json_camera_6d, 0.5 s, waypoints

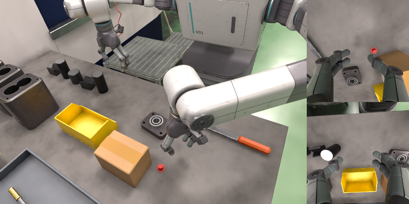R -152 -151 802, 11 71 70, 84 31 -45, 72, tips 0 -45 145, 12 44 146, -12 44 146. L 81 128 595, 7 68 73, -84 44 -33, 42, tips 0 33 146, 12 -26 147, -12 -26 147. Camera 612, -11 -71 -70
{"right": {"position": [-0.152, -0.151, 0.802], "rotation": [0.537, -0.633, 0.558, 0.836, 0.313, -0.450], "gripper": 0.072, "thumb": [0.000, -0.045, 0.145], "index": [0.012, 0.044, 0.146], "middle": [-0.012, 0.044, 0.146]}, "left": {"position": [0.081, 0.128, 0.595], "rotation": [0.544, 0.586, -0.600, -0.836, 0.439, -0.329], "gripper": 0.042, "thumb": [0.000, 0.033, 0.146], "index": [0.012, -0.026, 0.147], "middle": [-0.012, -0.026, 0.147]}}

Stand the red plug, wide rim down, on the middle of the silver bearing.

{"right": {"position": [-0.154, -0.151, 0.805], "rotation": [0.537, -0.634, 0.556, 0.837, 0.315, -0.448], "gripper": 0.072, "thumb": [0.000, -0.045, 0.145], "index": [0.012, 0.043, 0.146], "middle": [-0.012, 0.044, 0.146]}, "left": {"position": [0.027, 0.170, 0.618], "rotation": [0.817, 0.384, -0.430, -0.573, 0.616, -0.540], "gripper": 0.032, "thumb": [0.000, 0.027, 0.145], "index": [0.012, -0.026, 0.147], "middle": [-0.012, -0.026, 0.147]}}
